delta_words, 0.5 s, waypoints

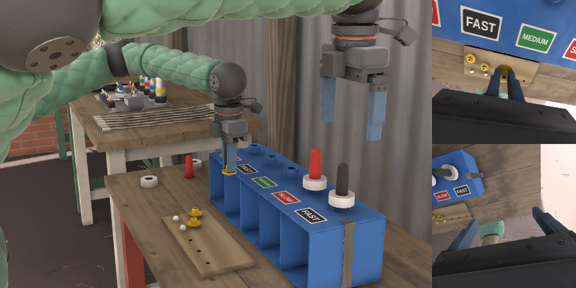R 205 212 794, 0 100 0, 37 0 -93, 110. L 24 421 1199, 0 100 0, 37 0 -93, 15. Base. Camera 611, -1 29 96, 100 2 0

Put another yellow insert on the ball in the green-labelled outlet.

R right 0 L right 113 up 27 away 8 tipaway 0 close 15 B500500500
